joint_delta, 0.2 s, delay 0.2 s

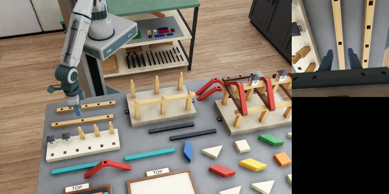R joints 42 49 -26 92 26 46 57, 345 -486 944, -1 0 -100, -70 72 0, 36. Torso joints 611. Base. Camera 1062 -903 1816, -42 55 -73, 82 58 -4

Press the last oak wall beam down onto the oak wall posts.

R509530513496512473492501 B500500500
